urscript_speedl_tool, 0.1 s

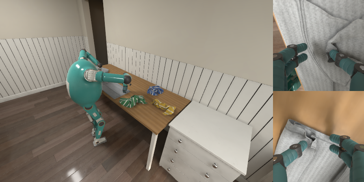R -111 829 1338, 0 100 -1, -29 -1 -96, 44, tips 0 -31 145, 12 30 147, -12 30 147. L -555 823 1624, -14 98 -14, 83 19 52, 44, tips 0 31 145, 12 -30 147, -12 -30 147. Base. Camera 1666, 2 52 85, 100 -5 0

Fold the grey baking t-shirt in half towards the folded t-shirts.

speedl(in_tool([-0.003, 0.018, -0.061, 0.00, 0.00, 0.00]), a=5) # right
rq_move(167) # right
set_thumb([0.000, 0.000, 0.000]) # right
set_index([0.000, 0.000, 0.000]) # right
set_middle([0.000, 0.000, 0.000]) # right
speedl(in_tool([0.001, -0.020, -0.067, 0.00, 0.00, 0.00]), a=5) # left
rq_move(167) # left
set_thumb([0.000, 0.000, 0.000]) # left
set_index([0.000, 0.000, 0.000]) # left
set_middle([0.000, 0.000, 0.000]) # left
set_base([0.000, 0.000, 0.00])
